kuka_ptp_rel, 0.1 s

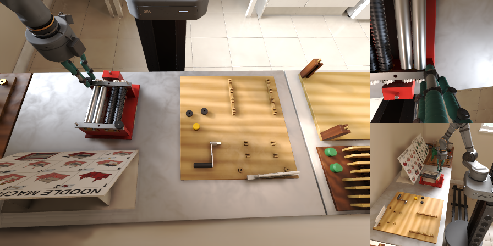R joints 61 -39 19 134 -8 31 -69, 384 -237 119, 0 0 -100, 63 -77 0, 24. Torso joints 769. Base. Camera 764 80 632, -37 3 -93, 3 100 2

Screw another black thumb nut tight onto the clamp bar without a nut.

PTP_REL {A1 -1.45, A2 2.29, A3 -0.26, A4 0.56, A5 0.35, A6 -0.38, A7 10.81}
GRIP(18.8)
